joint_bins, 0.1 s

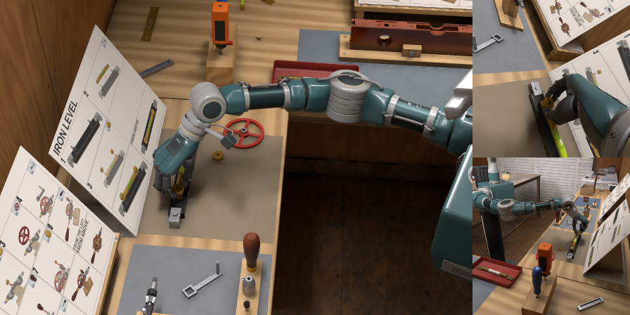R joints 90 3 -77 46 95 -65 -23, 686 134 63, 0 0 -100, 44 90 0, 20, tips 15 29 124, 24 65 125, 6 63 125, -10 41 64, -21 39 58. Torso joints 564. Base. Camera 28 1102 1426, 31 -60 -74, -89 -45 -1

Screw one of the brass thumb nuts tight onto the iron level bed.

133 130 118 140 109 130 178 13 128 128 128 128 128 128 128 127 128 128 128 127 129 128 127 127 128 128 128
